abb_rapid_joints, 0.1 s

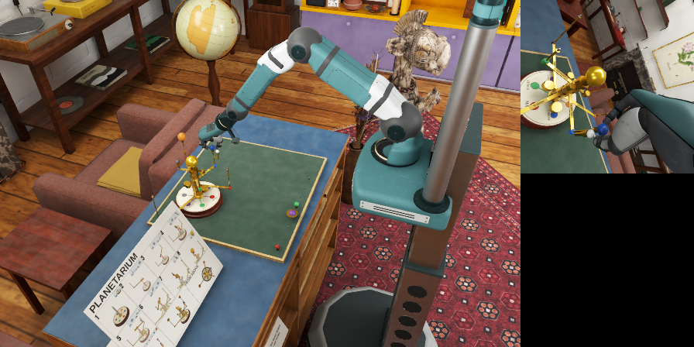R joints 5 52 93 -6 -31, 710 -57 220, 12 -32 -94, 94 34 0, 13, tips 15 28 124, 15 68 126, 6 45 63. Torso joints 863. Base. Camera 12 1090 1241, 30 -69 -66, -93 -37 -4
MoveAbsJ [4.6,52.3,92.6,-6.4,-31.1], vmax, fine, tool0;
g_MoveTo 13.1;
Set_thumb [14.7,28.1,124.4];
Set_index [15.1,67.5,125.6];
Set_middle [6.4,44.7,62.9];
Set_torso [862.8];
Set_base [0.0,0.0,0.0];

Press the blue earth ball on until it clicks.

MoveAbsJ [4.6,52.2,92.7,-6.4,-31.1], vmax, fine, tool0;
g_MoveTo 14.3;
Set_thumb [14.8,26.2,124.3];
Set_index [15.1,67.3,125.5];
Set_middle [6.4,43.7,69.9];
